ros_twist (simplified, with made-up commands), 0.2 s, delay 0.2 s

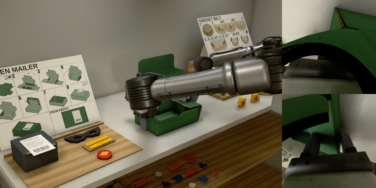R 567 -24 76, 2 47 -88, -2 -88 -47, 52. L 580 206 21, 1 0 -100, -3 -100 0, 9. Base. Camera -373 1031 673, 71 -59 -38, -63 -77 2

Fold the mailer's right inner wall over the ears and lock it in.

right_twist: {linear: {x: 0.002, y: 0.014, z: -0.053}, angular: {x: -0.69, y: 0.03, z: 0.00}}
right_gripper: {position: 0.048}
left_twist: {linear: {x: 0.000, y: 0.000, z: 0.000}, angular: {x: 0.00, y: 0.00, z: 0.00}}
left_gripper: {position: 0.004}
cmd_vel: {linear: {x: 0.000, y: 0.000}, angular: {z: 0.00}}
